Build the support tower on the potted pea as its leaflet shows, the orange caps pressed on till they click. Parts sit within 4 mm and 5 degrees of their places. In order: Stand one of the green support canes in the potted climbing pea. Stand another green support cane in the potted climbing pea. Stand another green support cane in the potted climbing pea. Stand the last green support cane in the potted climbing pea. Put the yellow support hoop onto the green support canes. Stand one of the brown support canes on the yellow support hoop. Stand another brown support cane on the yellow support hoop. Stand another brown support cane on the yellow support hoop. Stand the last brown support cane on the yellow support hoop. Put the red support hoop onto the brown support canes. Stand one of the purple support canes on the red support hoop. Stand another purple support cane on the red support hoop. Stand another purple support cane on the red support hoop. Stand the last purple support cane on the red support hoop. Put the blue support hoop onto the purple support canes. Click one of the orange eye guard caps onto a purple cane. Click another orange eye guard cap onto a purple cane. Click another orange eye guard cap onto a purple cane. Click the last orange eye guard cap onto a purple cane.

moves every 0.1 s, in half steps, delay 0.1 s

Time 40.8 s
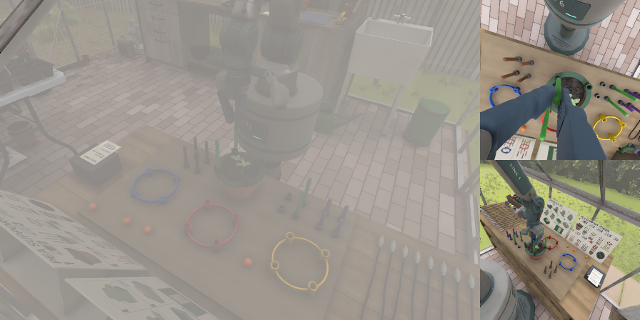C541 R502620427501600499586499450010e529483483

R499524502
R501518503
R502512501
R502506501
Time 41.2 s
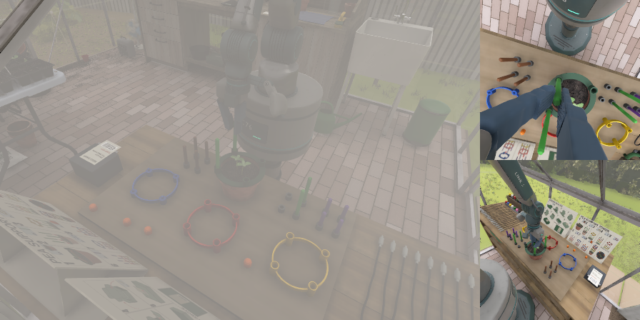C541 R501625427499600499586500450010e527484478

hold
hold
hold
R501500503500500500511
hold
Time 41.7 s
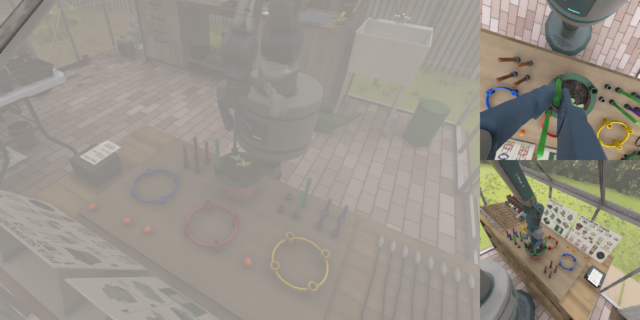C541 R501626427499600499586500450010e527484477

hold
hold
R502486501
R504464500
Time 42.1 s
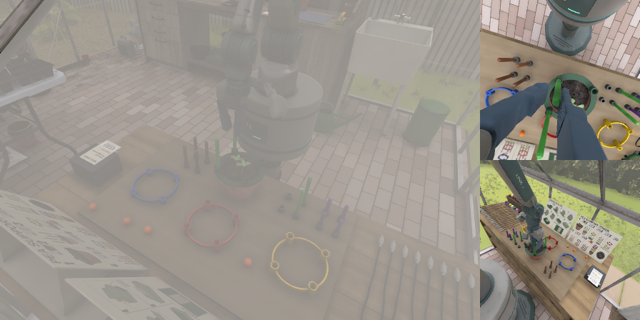C541 R501626427499600499586500450021e527485477

R510448495
R517440485
R531452470
R551474450
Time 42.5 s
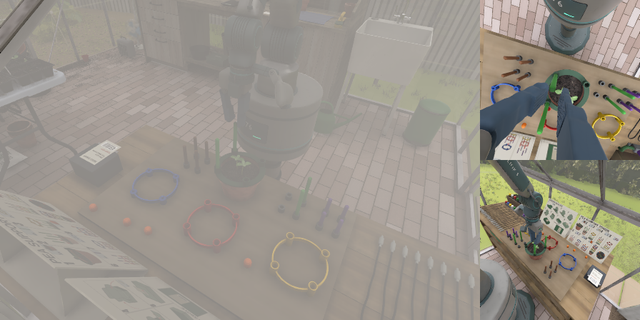C541 R504615425499600499586500449021e531482484

R566498435
R571516431
R571530434
R571538439
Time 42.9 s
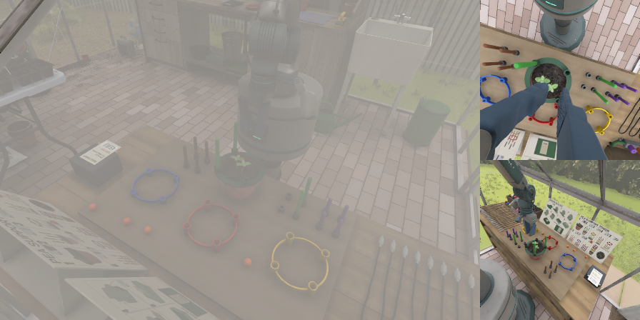C541 R518616411499600500586501449021e534484478

R571542439
R570544440
R570544440
R568542439
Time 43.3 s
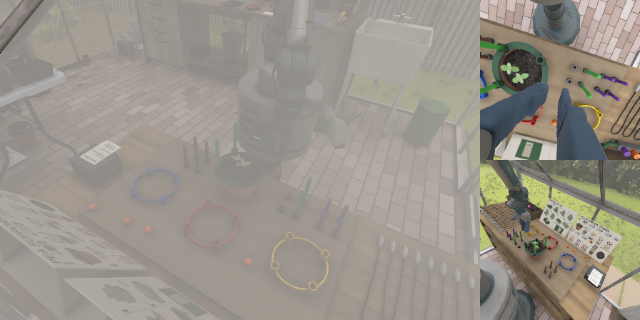C541 R534625397499600500586501449021e537489462

R567542441
R562542445
R549538458
R532530473
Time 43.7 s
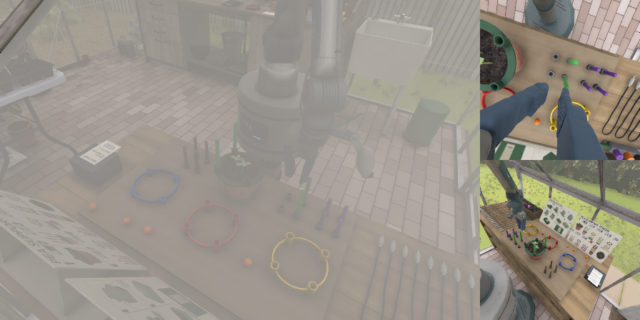C541 R548635384499600500586501449021e544497448

R518524488
R507518497
R501510503
hold
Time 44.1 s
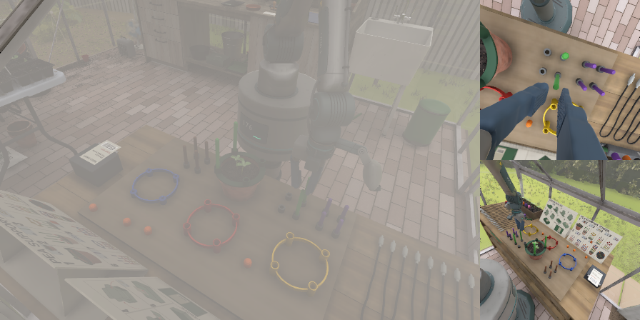C541 R552640381500600499586500449021e546502442

hold
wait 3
R498498503
hold
R500496504
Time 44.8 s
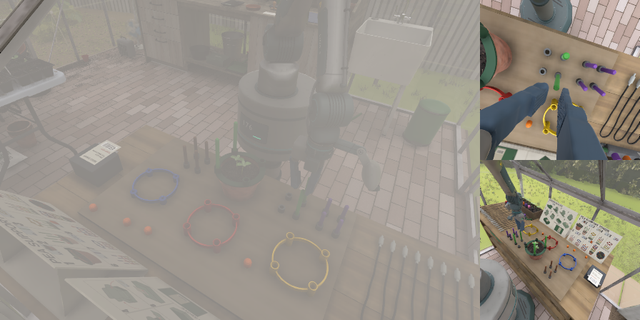C541 R551640381500600499586500450021e546502442

hold
hold
R502514504
R502530504
R501540506
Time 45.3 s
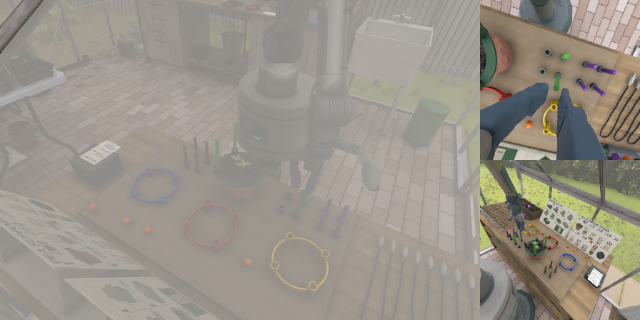C541 R551641382500600499586500450021e546502441

R500542504
R497532505
R497518505
R497506505
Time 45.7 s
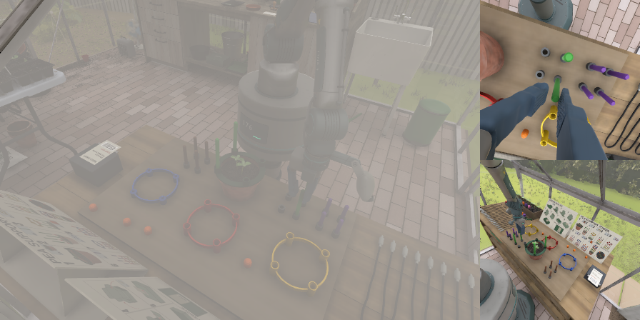C541 R551650382500600499586500450021e547507436

R498500503500500500500
hold
R502496501500500500479
hold
